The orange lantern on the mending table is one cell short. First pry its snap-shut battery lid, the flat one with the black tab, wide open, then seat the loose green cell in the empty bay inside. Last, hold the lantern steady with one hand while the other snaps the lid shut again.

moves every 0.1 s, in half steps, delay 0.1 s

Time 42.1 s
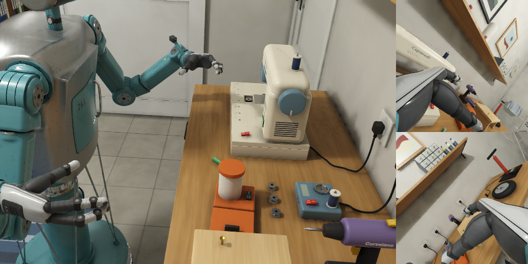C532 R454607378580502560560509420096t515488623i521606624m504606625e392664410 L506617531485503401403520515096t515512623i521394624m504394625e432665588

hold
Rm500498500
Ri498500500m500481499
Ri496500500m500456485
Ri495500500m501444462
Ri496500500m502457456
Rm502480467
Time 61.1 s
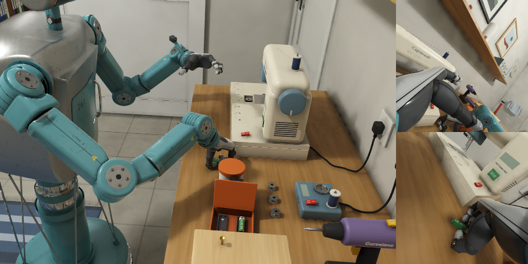C532 R524681488498600503586501551010t517529606i518564607m506544574e456642421 L506617531485503401403520515096t515512623i521394624m504394625e432665588

Ri500496500
Ri500496500
Rt500501500i500496500
Rt500503500i500496500
Rt500504500i500496500
Rt501499500i500500501
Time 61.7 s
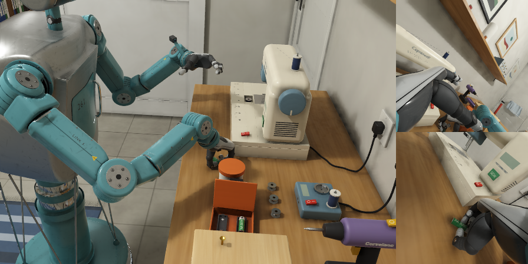C532 R524680488498600503586501551004t517533606i518559608m506544574e456642421 L506617531485503401403520515096t515512623i521394624m504394625e432665588

Rt501501499i501499499m500500499
Rt501502498i501498498m500500497
Rt500504498i500497498
R500496500t500503499i500497499m500500497
R500486500m500500497
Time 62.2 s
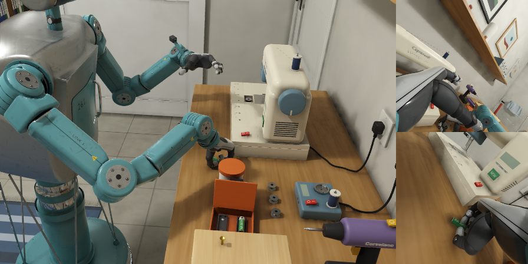C532 R524681488497600503586501551003t518533606i518559607m506544571e456642421 L506617531485503401403520515096t515512623i521394624m504394625e432665588

R496472499500492500500m500500497
R486462500500478500500t500503499m500500497
R480458499500466500500e510474475
R478462500500462500500i500497499m500500497e510474477
R482470499500462500500
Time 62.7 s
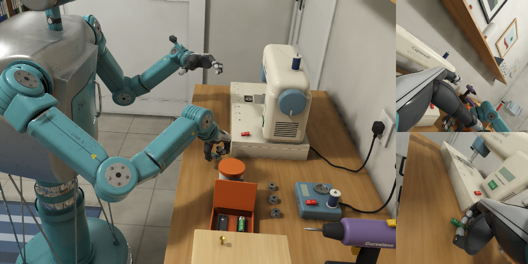C532 R520672488497600502574501567002t518534606i518558607m506544567e457638417 L506617531485503401403520515096t515512623i521394624m504394625e432665588

R484480499502460500500m500501498
R486490500502460500500t500503499i500497499
R486496500500460502500m500501499
R488500500500460502500
R488500500500460500500
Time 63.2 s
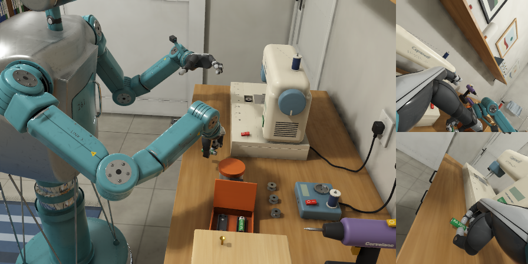C532 R516669488496600501545501589003t518534606i518558607m506545565e459634416 L506617531485503401403520515096t515512623i521394624m504394625e432665588

R488500500500462500500
R488500500500462500500
R490500500500460500500
R490500500500460500500
R492500501500460502500
